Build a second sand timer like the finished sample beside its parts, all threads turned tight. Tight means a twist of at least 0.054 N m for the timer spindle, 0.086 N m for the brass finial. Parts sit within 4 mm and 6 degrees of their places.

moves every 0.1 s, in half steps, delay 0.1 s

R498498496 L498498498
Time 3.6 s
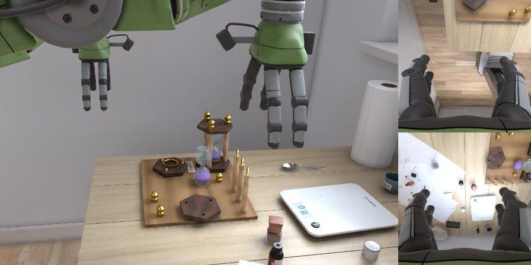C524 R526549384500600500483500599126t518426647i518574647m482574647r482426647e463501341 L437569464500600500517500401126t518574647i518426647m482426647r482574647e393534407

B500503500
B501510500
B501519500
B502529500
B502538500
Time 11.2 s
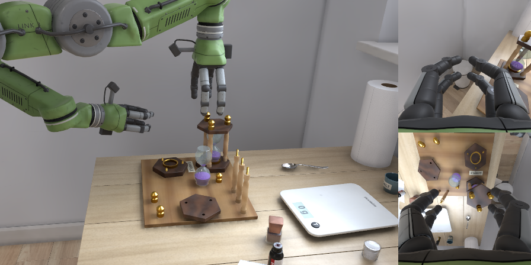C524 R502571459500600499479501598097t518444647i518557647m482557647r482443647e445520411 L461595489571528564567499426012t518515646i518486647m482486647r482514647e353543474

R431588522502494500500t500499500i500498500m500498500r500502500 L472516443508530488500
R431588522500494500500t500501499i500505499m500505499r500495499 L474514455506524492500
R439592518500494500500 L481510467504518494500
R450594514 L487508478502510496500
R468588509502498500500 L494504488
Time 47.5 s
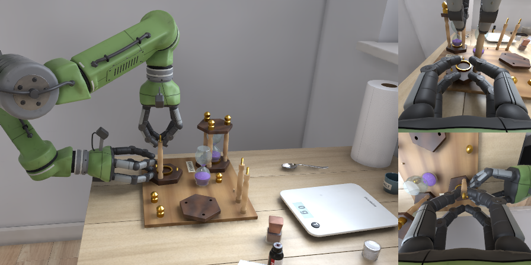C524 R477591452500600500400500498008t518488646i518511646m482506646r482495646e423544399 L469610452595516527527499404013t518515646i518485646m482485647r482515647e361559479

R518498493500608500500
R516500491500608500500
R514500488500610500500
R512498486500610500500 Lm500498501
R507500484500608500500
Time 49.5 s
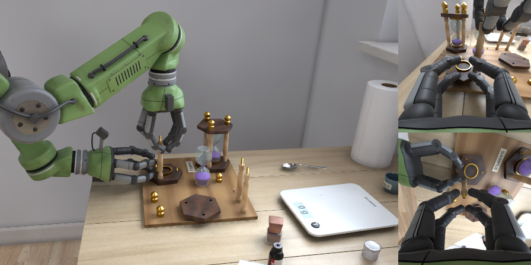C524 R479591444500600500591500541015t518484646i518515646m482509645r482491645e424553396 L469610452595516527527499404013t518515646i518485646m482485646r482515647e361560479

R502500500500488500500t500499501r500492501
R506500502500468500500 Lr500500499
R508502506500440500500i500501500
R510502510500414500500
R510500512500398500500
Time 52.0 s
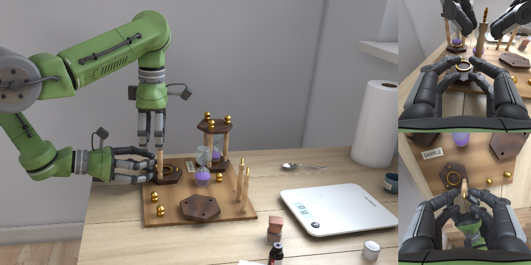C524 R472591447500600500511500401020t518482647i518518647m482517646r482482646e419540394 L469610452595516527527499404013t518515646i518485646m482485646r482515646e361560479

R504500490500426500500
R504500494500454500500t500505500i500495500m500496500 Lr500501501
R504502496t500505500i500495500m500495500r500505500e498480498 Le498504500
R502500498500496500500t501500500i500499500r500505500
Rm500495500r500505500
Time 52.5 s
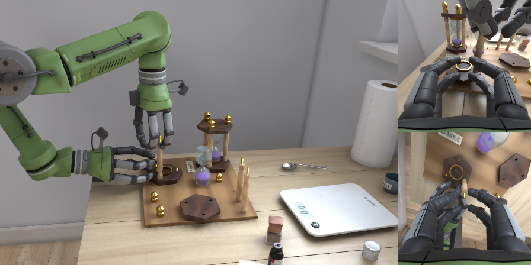C524 R473591445500600500555500417010t518487647i518513647m482512646r482488647e418536392 L469610452595516527527499404013t518515646i518485646m482485646r482515646e361560479

Rt500500499m500495500r500505500
Rm500495500r500505500
Rm500495500r500504500
Rt500505498i500493497m500495497r500505497
Rt500509496i500487494m500489494r500511494 Lm500498502
R500500502500512500500t500516493i500478489m500481488r500520488
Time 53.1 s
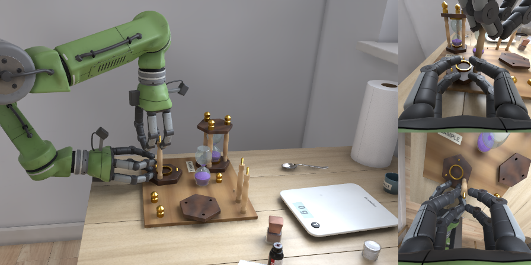C524 R473591445500600500555500417010t518487647i518513647m482507647r482494647e418535392 L469610452595517527527499404013t518515646i518485646m482485646r482515646e361560479

R498500504500534500500t500522489i500469483m500472482r500529482
R498500510500562500500t500522488i500468482m500471481r500529481 Lr500500501
R498500514500590500500
R501500516500606500500t500522488 Lm500497501
R503500518500612500500
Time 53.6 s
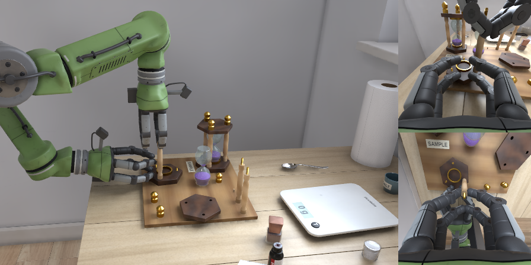C524 R472591447500600500515500401006t518489646i518511646m482505645r482495645e418537393 L469610452595517527527499404013t518515646i518485646m482485647r482515647e361560479

R507500516500614500500
R509500516500614500500
R512500514500612500500 Lr500501500
R514500510500612500500
R516500505500614500500 Lm500497500
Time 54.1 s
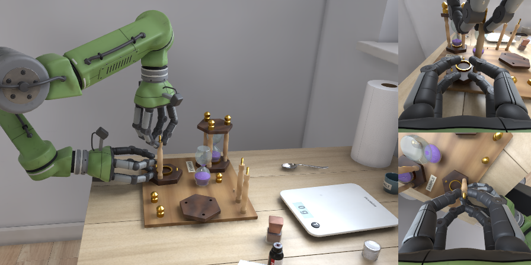C524 R474591451500600500422500438006t518489646i518511646m482505645r482495645e421541397 L469610452595516527527499404013t518515646i518485646m482485647r482515647e361560479

R518500503500614500500
R518500499500612500500 Lr500501500
R518500495500612500500 Lm500498501
R518500491500612500500
R516500489500612500500
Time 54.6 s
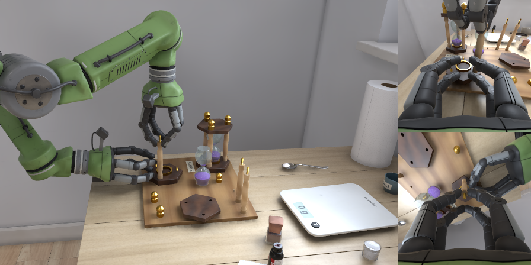C524 R478591452500600500407500537006t518489646i518511646m482505645r482495645e425544399 L469610452595516527527499404013t518515646i518485646m482484646r482515647e361560479

R514500488500612500500
R509500484498612500500
R505500482498612500500
R503500482500612500500
R499500484500602500500 Lr500501500
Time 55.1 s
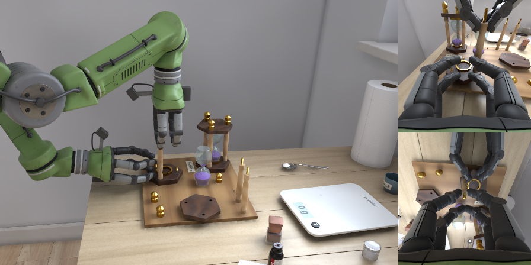C524 R481591448500600500486500599006t518489646i518511646m482505645r482495645e426548398 L469610452595516527527499404013t518515646i518485646m482485646r482515647e361560479

R498500486500588500500
R496500488500576500500
R496500490500568500500
R496500492500564500500
R494500494500564500500
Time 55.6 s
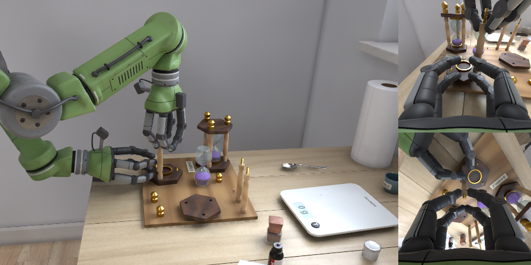C524 R480591445500600500561500579006t518489646i518511646m482505645r482495645e425552396 L469610452595516527527499404013t518515646i518485646m482485646r482515646e361560479

R496500494500556500500
R496500496500544502500
R498500496500528502500
R500500498500512500500
hold
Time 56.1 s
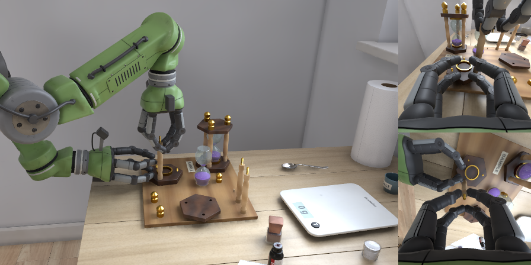C524 R478591444500600500589500545006t517489646i518511646m482505645r482495645e424554395 L469610452595516526527499404013t518515646i518485646m482486646r482515646e361560479

hold
Lr500500501
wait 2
Rt501511495i499483492m500485492r500516492 Lm500496501
Rt500501500i500499500m500499500r500501500
Rt500499500i500501500m500501500r500499500
Rt500499500i500502500m500501500r500499500
Rt500499499m500501499r500499499
R502500500t500498499i500502499m500502499r500498499
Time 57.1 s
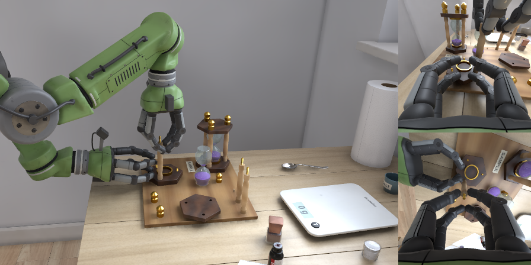C524 R479591443500600500590500544011t517486646i518513646m482507646r482493646e424554395 L469610452595516526527499404013t518515646i518485646m482485646r482515647e361560479

Rt500494500i500505500m500508500r500491500
Rt501494500m500509501r500490501 Lm500496502
Rt501497501i500503501 Lr500501500
Rt501501501m500504501
Rm500502501
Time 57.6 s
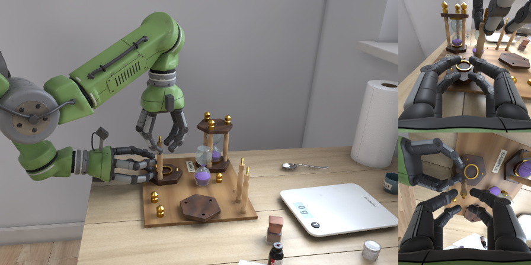C524 R479591443500600500590500544021t518480646i518518646m482516646r482484646e424553395 L469610452595516527527499404013t518515646i518485646m482485647r482515647e361560479

hold
Rm500501500r500499500
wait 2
R502490498500498500500
R508478498500490500500t500498500i500502500m500502500r500498500 Lm500496501
R524470495500470500500
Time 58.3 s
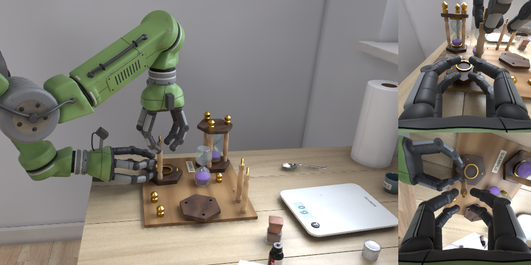C524 R479589443500600500589499545020t519482647i518518647m482518646r482482646e424553396 L469610452595516527527499404013t518515646i518485646m482485647r482515647e361560479

R540468493500446500500
R556476490498420500500
R568486490498400500500
R572492492500392500500
R570494492502390500500
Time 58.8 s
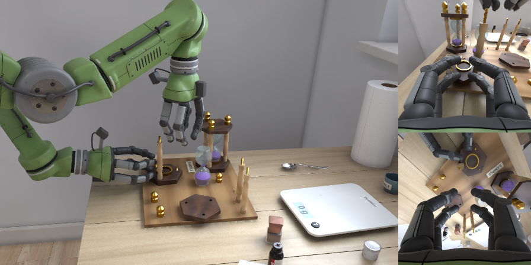C524 R494583441500600500532500595024t519480647i518520647m482520646r482480646e435543398 L469610452595516527527499404013t518515646i518485646m482485646r482515647e361560479

R564494492500388500500
R562494492500388498500
R558492492502388498500
R554492490502388500500 Lr500501500
R552492488500390498500
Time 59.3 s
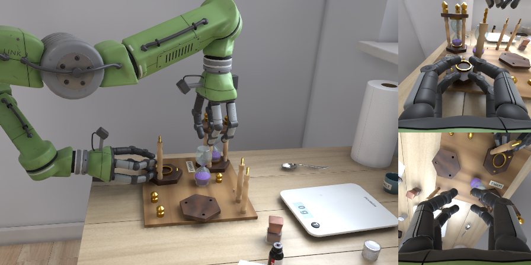C524 R509582439500600500442500582024t519480647i518520647m482520646r482480646e444535400 L469610452595517527527499404013t518515646i518485646m482485646r482515647e361560479

R549494484500390498500
R545500482500394498500
R541506483500402498500
R532520485500424500500 Lr500502500
R520532489500450500500
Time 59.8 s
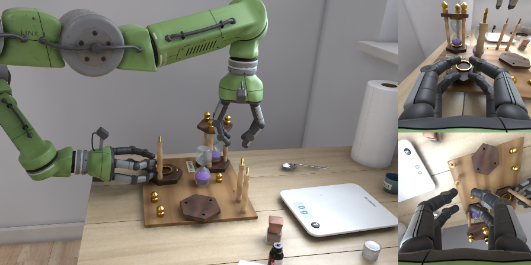C524 R522583435499600500400499494024t519480647i518520647m482520646r482480646e454524400 L469610452595517527527499404013t518515646i518485646m482485646r482515646e361560479

R510532494502474498500
R504522498 Lm500497502
R500512500
Lr500501501
hold
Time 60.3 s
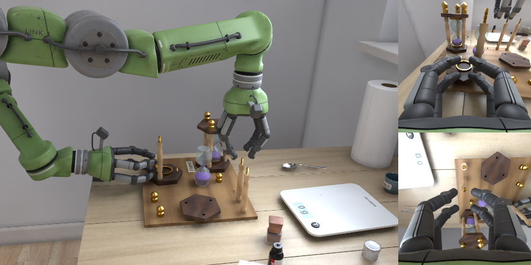C524 R523588434500600500401500483024t519480647i518520647m482520646r482480646e455525399 L469610452595517527527499404013t518515646i518485646m482485647r482515646e361560479

Lr500501501
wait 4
R500504500
R500510498 Lm500496501
R500516498
R500520500
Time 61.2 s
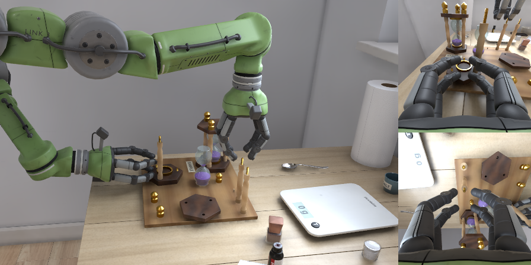C524 R523589434500600500401500483024t519480647i518520647m482520646r482480646e455526399 L469610452595516527527499404013t518515646i518485646m482485647r482515647e361560479

R500522500
R500522500t500504500i500497500m500498500r500502500
R500516500t500506500i500495500m500495500r500504500
R500510500t500506500i500495500r500504500
Rt500506500i500495500m500495500r500504500
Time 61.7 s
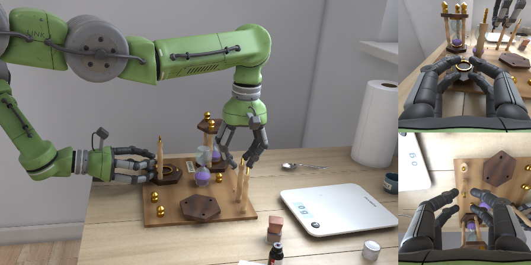C524 R523594434500600500401500483018t519483647i518518647m482518646r482482646e455527399 L469610452595516527527499404013t518515646i518485646m482485647r482515647e361560479

Rt500506500i500495500m500495500r500504500
Rt500506500i500495500m500495500r500504500
Rt500500499i500499499m500495500r500504500
Rm500495500r500504500
Ri500499499m500495500r500504500
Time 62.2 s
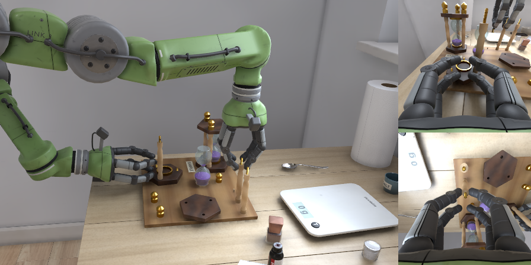C524 R523595434500600500401500483010t519489648i518515648m482511647r482488646e455527399 L469610452595516527527499404013t518515646i518485646m482485647r482515647e361560479

Rm500495500r500505500
Rr500505500
Rr500505500
Rt500503499i500494498m500495498r500504498
Rt500508497i500488495m500489494r500509495
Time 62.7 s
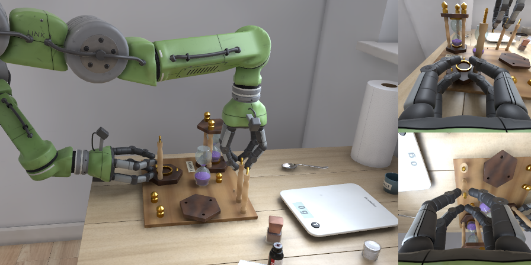C524 R523595434500600500401500483011t519487647i518515647m482506647r482493647e455527399 L469610452595516527527499404013t518515646i518485646m482485647r482515647e361560479

Rt500512495i500483493m500483491r500515492
Rr500515492
Ri500484493m500484492
Rt500511495
R498500498
hold
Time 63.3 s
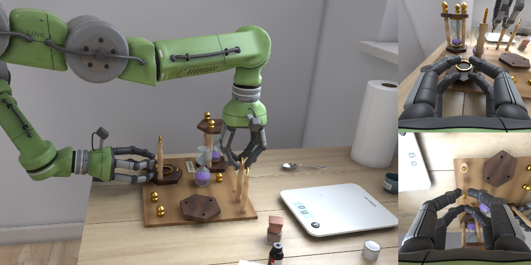C524 R523595434500600500401500483008t519489646i518513646m482504646r482494646e455527399 L469610452595516527527499404013t518515646i518485646m482485647r482515647e361560479

hold
hold
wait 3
R500488500
R498476500
R488456500500494500500
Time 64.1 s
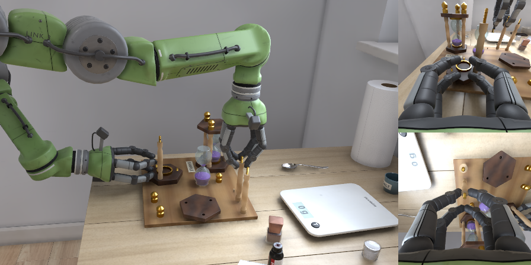C524 R523593434500600501401501483008t519489646i518513646m482504646r482494646e454527399 L469610452595517527527499404013t518515646i518485646m482485647r482515647e361560479

R474442499498488500500
R444444498498474502500
R414458501500460502500
R394474514500446502500
R389488530498436502500
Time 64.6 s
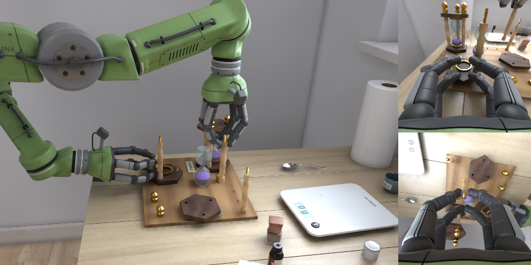C524 R509581434501600501408501461008t519489646i518513646m482504646r482494646e445530397 L469610452595516527527499404013t518515646i518485646m482485647r482515647e361560479

R396496552498430502500
R410500569500428502500
R431506582500434502500
R453514586500444502500
R470526571500458502500
